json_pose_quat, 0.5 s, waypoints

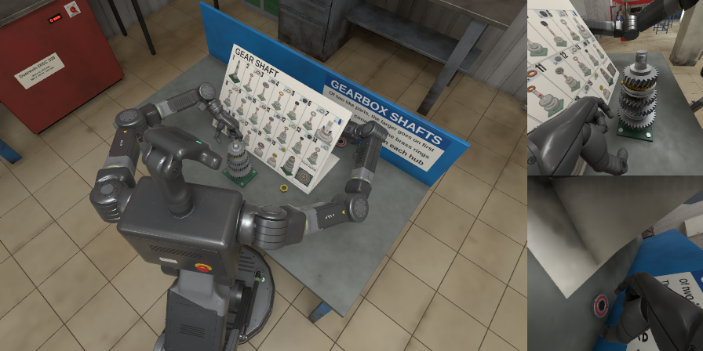R 597 -455 844, 39 -15 -91, 35 94 0, 42, tips 15 8 125, 15 86 125, 6 44 74, -10 40 66, -21 39 60. L 463 20 876, -51 0 -86, 1 100 0, 39, tips 16 -10 115, 15 -84 116, 6 -44 74, -10 -40 66, -22 -39 60. Base. Camera -265 -270 1924, 50 10 -86, 18 -98 -1
{"right": {"position": [0.597, -0.455, 0.844], "rotation": [0.210, 0.175, 0.961, -0.037], "gripper": 0.042, "thumb": [0.015, 0.008, 0.125], "index": [0.015, 0.086, 0.125], "middle": [0.006, 0.044, 0.074], "ring": [-0.010, 0.040, 0.066], "little": [-0.021, 0.039, 0.060]}, "left": {"position": [0.463, 0.020, 0.876], "rotation": [0.265, -0.006, -0.964, 0.000], "gripper": 0.039, "thumb": [0.016, -0.010, 0.115], "index": [0.015, -0.084, 0.116], "middle": [0.006, -0.044, 0.074], "ring": [-0.010, -0.040, 0.066], "little": [-0.022, -0.039, 0.060]}, "base": [0.000, 0.000, 0.000]}

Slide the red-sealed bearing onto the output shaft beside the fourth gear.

{"right": {"position": [0.615, -0.447, 0.806], "rotation": [0.211, 0.174, 0.961, -0.041], "thumb": [0.015, 0.008, 0.124], "middle": [0.006, 0.044, 0.075], "little": [-0.021, 0.040, 0.059]}, "left": {"thumb": [0.016, -0.009, 0.115], "middle": [0.006, -0.043, 0.074], "little": [-0.021, -0.039, 0.060]}}
